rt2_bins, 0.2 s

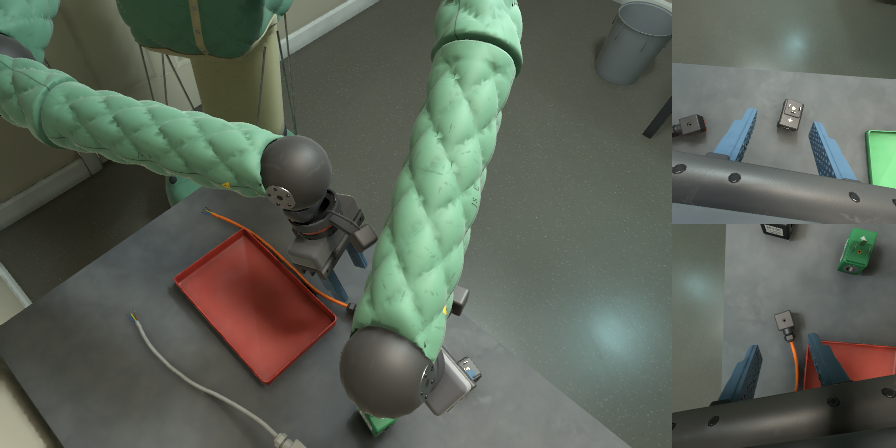R 754 488 911, 11 38 -92, 95 -33 -2, 52. L 853 632 929, -42 43 -80, 70 72 1, 60. Camera 1097 509 1555, -56 -7 -83, -17 98 3

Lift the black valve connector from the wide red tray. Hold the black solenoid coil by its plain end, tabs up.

0 132 144 111 131 125 137 134 136 135 111 129 133 122 117
